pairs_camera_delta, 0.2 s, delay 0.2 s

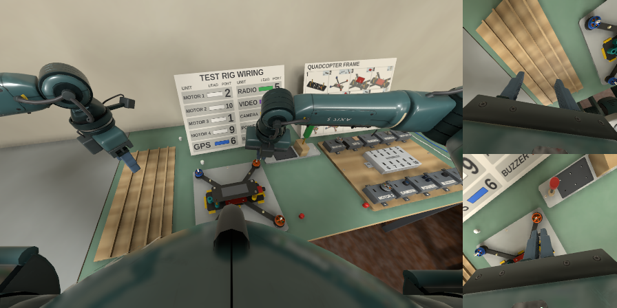R 96 5 493, 3 45 89, 99 7 -7, 5. L -286 20 424, 0 66 75, 81 44 -38, 62. Base. Head 0 48. Camera 477, 0 -67 -74

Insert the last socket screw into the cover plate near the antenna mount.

R: position x=-75 y=+59 z=-34 rotation rx=+0.0 ry=-31.3 rz=-34.7 grip=-5 | L: position x=+0 y=+0 z=+0 | base forward=+0 left=+0 turn_left=+0.0
